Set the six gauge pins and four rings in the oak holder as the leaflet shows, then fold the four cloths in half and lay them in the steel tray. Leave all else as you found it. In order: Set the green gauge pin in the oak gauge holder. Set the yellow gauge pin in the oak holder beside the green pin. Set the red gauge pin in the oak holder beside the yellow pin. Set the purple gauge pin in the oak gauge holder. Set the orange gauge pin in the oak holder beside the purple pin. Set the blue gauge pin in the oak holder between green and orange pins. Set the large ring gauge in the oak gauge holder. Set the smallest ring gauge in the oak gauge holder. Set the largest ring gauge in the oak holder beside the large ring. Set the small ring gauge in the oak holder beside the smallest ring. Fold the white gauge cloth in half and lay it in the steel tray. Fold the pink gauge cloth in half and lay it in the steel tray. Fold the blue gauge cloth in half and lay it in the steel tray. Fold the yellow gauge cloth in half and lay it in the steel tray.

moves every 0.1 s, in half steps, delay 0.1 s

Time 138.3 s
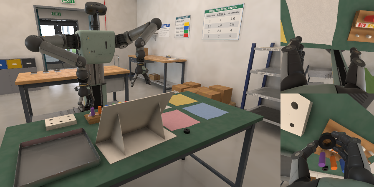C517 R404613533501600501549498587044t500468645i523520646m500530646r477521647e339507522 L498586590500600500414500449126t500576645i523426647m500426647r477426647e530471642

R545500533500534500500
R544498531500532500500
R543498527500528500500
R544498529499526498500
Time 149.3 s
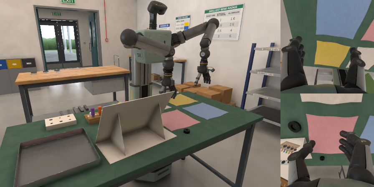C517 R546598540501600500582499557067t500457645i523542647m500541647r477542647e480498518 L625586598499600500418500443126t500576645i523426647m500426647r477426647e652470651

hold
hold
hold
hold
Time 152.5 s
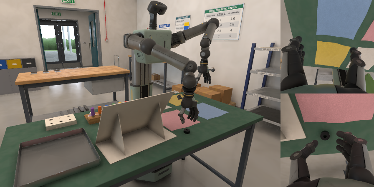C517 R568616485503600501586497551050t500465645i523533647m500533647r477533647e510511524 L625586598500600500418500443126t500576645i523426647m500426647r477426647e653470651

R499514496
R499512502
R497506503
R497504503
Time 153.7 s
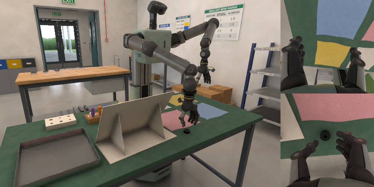C517 R569620484503600501586497551049t500466645i523533647m500533647r477533647e513515526 L625586598500600500418500443126t500576645i523426647m500426647r477426647e653470651

hold
hold
R496500501
R496504499
R493510498
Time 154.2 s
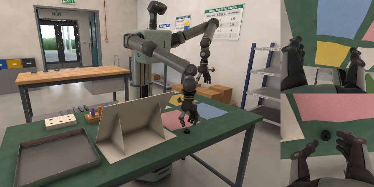C517 R568620484503600501586497551049t500466645i523533647m500533647r477533647e513515526 L625586598500600500418500443126t500576645i523426647m500426647r477426647e653470651

R491516498
R491518498
R494520500
R496522501
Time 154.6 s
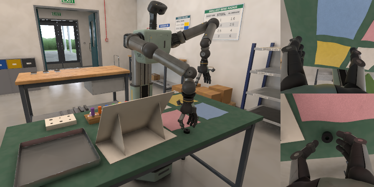C517 R567624483503600501586497551049t500466645i523533647m500533647r477533647e514517526 L625586598500600500418500443126t500576645i523426647m500426647r477426647e653470651

R497522503
R497518503
R497516503
R497512503
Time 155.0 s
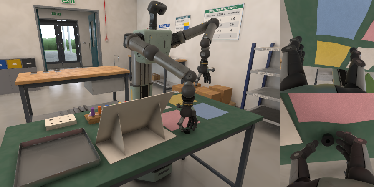C517 R567629483503600501586497551049t500466645i523533647m500533647r477533647e516521528 L625586598500600500418500443126t500576645i523426647m500426647r477426647e653470651

R497506503
hold
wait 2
Rt500503500i500496500m500496500r500496500
Rt500505500i500495500m500495500r500495500
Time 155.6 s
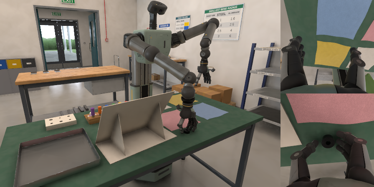C517 R567630483503600501586497551049t500466645i523532647m500533647r477533647e517523529 L625586598500600500418500443126t500576645i523426647m500426647r477426647e653470651

Ri500495500m500495500r500495500
Rt500505500i500494500m500495500r500495500
Rt500505500i500494500m500495500r500495500
R497498503t500505500i500494500m500500499r500495500
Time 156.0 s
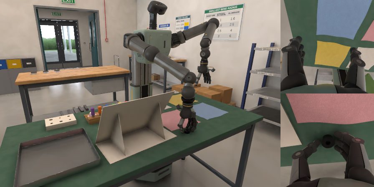C517 R567630483503600501586497551039t500471645i523526647m500528647r477527647e517523529 L625586598500600500418500443126t500576645i523426647m500426647r477426647e653470651

Rt500505500i500494500m500501500r500495500
Rt500499500i500494500r500495500
Rt500499500i500494500r500495500
Ri500494500r500495500
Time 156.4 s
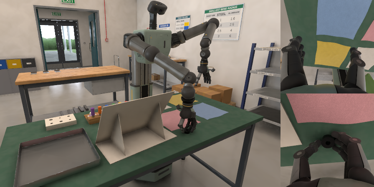C517 R567630483503600501586497551037t500474645i523519647m500528647r477521647e517523529 L625586598500600500418500443126t500576645i523426647m500426647r477426647e653470651

Ri500494500r500495500
Ri500494500r500495500
Ri500494500r500494500
Ri500494500r500494500
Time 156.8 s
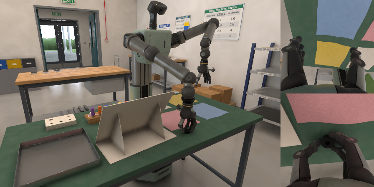C517 R567630483503600501586497551037t500473645i523512647m500528647r477515647e517523529 L625586598500600500418500443126t500576645i523426647m500426647r477426647e653470651

Ri500494500r500500499
R497498503t500501499i500499499m500499499r500498499
Rt500506498i500499498m500497499r500496498
Rt500509498i500498498m500495499r500494498
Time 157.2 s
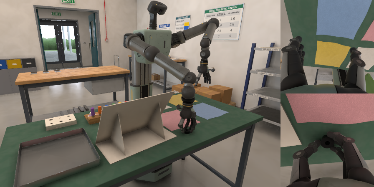C517 R567630483503600501586497551037t500473645i523508647m500527646r477514647e517523529 L625586598500600500418500443126t500576645i523426647m500426647r477426647e653470651

hold
Ri500497499
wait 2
R497492503
R497484503
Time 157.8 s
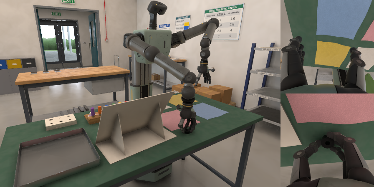C517 R567630483503600501586497551034t500475645i523508646m500526646r477513647e517523529 L625586598500600500418500443126t500576645i523426647m500426647r477426647e653470651

R497474503
R497468503
R497466503
R495466504t500508498m500495499r500494499
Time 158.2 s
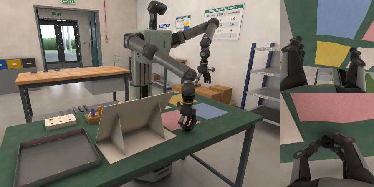C517 R567625483503600501586497551034t500475645i523508646m500526646r477513647e515520527 L625586598500600500418500443126t500576645i523426647m500426647r477426647e653470651

R494466508500498500500t500509497r500493498e492474492
R492466515t500510497i500497499m500494499e483468490
R487466527500498500500
R481466536
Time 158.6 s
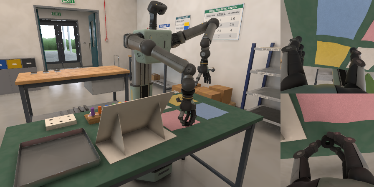C517 R566618485503600501585497552033t500475644i523508646m500526646r477513647e511513524 L625586598500600500418500443126t500576645i523426647m500426647r477426647e653470651

R477466546500498500500t500510497
R474470555
R472476564
R469484569502498499500
